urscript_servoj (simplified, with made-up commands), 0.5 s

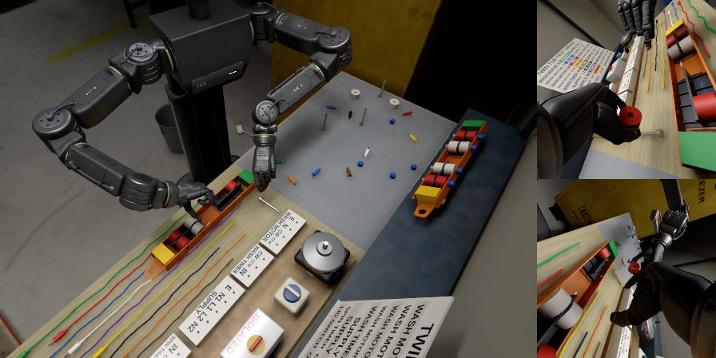R joints 80 71 -83 95 133 -61 -103, 513 -267 971, 41 25 -88, -27 95 14, 31, tips 13 10 105, 13 69 106, 5 37 62, -8 33 55, -18 32 50. L joints 98 16 -108 106 42 -51 70, 516 -91 949, 24 -5 -97, -73 66 -21, 18, tips 13 -18 104, 13 -60 105, 5 -37 53, -8 -35 47, -18 -35 43. Torso joints 690. Base. Camera 1012 -421 1748, -50 35 -79, 57 82 1
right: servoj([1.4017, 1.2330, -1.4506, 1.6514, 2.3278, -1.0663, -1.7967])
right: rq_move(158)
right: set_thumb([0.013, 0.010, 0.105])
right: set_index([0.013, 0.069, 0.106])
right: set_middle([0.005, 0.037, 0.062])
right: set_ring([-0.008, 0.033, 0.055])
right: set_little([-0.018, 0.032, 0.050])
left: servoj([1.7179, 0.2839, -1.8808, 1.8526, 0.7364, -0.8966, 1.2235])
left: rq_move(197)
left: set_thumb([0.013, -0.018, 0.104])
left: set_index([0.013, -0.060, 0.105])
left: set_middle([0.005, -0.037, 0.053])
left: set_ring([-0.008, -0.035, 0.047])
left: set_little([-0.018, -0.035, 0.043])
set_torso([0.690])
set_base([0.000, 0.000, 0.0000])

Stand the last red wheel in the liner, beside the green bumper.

right: servoj([1.3983, 1.2321, -1.4520, 1.6508, 2.3276, -1.0628, -1.8001])
right: set_thumb([0.013, 0.009, 0.105])
left: servoj([1.8529, 0.0861, -1.9652, 1.8721, 0.7639, -1.0070, 1.0148])
left: rq_move(245)
left: set_thumb([0.016, -0.037, 0.099])
left: set_index([0.015, -0.041, 0.100])
left: set_middle([0.005, -0.037, 0.054])
set_torso([0.692])
set_base([0.000, 0.000, -0.0002])
